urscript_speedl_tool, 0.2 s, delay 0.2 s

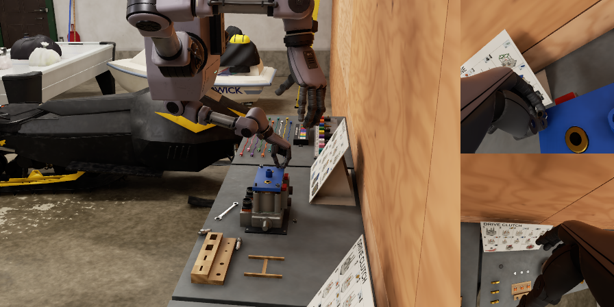R 144 302 1165, -35 89 30, 61 46 -65, 96, tips 15 -12 123, 26 105 124, 5 106 125, -16 106 122, -40 102 103. L 189 763 2002, -1 100 1, -100 0 -7, 4, tips 14 -36 124, 21 -58 125, 5 -51 124, -12 -42 56, -28 -39 51. Base. Camera 1753, -1 33 94, 100 2 0

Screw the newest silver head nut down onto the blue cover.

speedl(in_tool([0.000, 0.000, 0.000, 0.00, 0.00, 0.00]), a=5) # right
rq_move(0) # right
set_thumb([0.000, 0.000, 0.000]) # right
set_index([0.000, 0.000, 0.000]) # right
set_middle([0.000, 0.000, 0.000]) # right
set_ring([0.000, 0.000, 0.000]) # right
set_little([0.000, 0.000, 0.000]) # right
speedl(in_tool([0.000, 0.000, 0.000, 0.00, 0.00, 1.88]), a=5) # left
rq_move(255) # left
set_thumb([0.000, 0.000, 0.000]) # left
set_index([0.000, 0.005, -0.003]) # left
set_middle([0.000, 0.000, 0.000]) # left
set_ring([0.000, 0.000, 0.000]) # left
set_little([0.000, 0.000, 0.000]) # left
set_base([0.000, 0.000, 0.00])
